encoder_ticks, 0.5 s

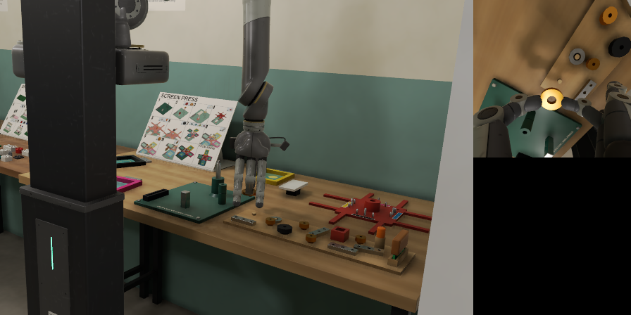R joints 28 58 -18 127 100 18 7, 308 -264 874, 0 0 -100, -90 -44 0, 32, tips 0 -29 158, 30 108 171, 0 26 160, -30 106 171. Torso joints 973. Base. Camera -830 -872 1267, 84 49 -22, 51 -86 5
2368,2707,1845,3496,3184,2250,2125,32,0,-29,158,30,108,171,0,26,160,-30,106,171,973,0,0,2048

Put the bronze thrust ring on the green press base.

2262,2568,1936,3589,3146,2137,2225,17,0,-24,156,30,108,170,0,17,157,-30,97,175,974,0,0,2048
